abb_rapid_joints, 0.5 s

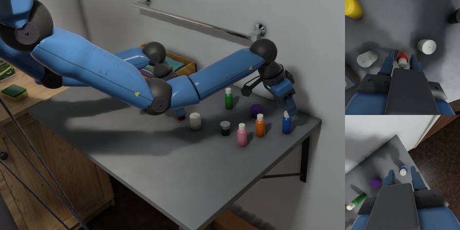R joints 29 38 66 0 -81 0, 652 -529 97, 33 -18 -93, -48 -88 0, 45. L joints -42 34 65 0 -84 0, 531 -195 45, 19 -17 -97, -67 -74 0, 45. Torso joints 687. Base. Camera -323 -1035 846, 57 59 -57, 65 -75 -12
T_ROB_R: MoveAbsJ [28.6,37.7,65.8,-0.2,-81.5,0.2], vmax, fine, tool0;
T_ROB_R: g_MoveTo 45.0;
T_ROB_L: MoveAbsJ [-42.3,33.8,64.8,-0.1,-83.7,0.3], vmax, fine, tool0;
T_ROB_L: g_MoveTo 44.9;
Set_torso [687.3];
Set_base [0.0,0.0,0.0];

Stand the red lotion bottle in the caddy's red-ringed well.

T_ROB_L: MoveAbsJ [-42.3,33.9,64.6,-0.1,-83.5,0.2], vmax, fine, tool0;
T_ROB_L: g_MoveTo 28.7;
Set_base [0.1,0.2,0.0];
